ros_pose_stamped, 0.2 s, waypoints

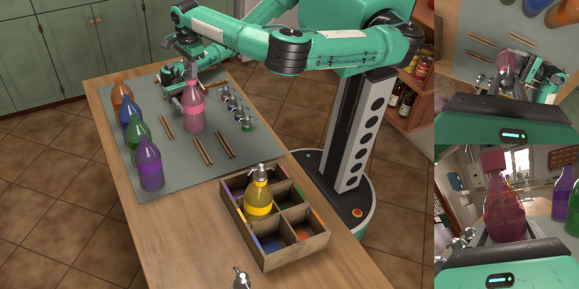R 600 -80 114, -6 100 3, 100 6 1, 79. L 599 -83 253, 0 2 -100, 19 -98 -2, 27. Base. Camera 979 984 1055, -28 -64 -71, -91 42 -2
right_pose: {position: {x: 0.6004, y: -0.0798, z: 0.1140}, orientation: {x: -0.473, y: -0.510, z: -0.494, w: 0.522}}
right_gripper: {position: 0.0795}
left_pose: {position: {x: 0.5989, y: -0.0832, z: 0.2527}, orientation: {x: -0.995, y: -0.098, z: -0.001, w: 0.011}}
left_gripper: {position: 0.0269}
base: {forward: 0.0000, left: 0.0000, turn_left: 0.000}

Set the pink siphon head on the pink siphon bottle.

right_pose: {position: {x: 0.6010, y: -0.0806, z: 0.1149}, orientation: {x: -0.472, y: -0.506, z: -0.495, w: 0.525}}
right_gripper: {position: 0.0692}
left_pose: {position: {x: 0.5974, y: -0.0821, z: 0.2508}, orientation: {x: -0.995, y: 0.098, z: -0.002, w: 0.001}}
left_gripper: {position: 0.0168}
base: {forward: 0.0001, left: 0.0000, turn_left: 0.000}
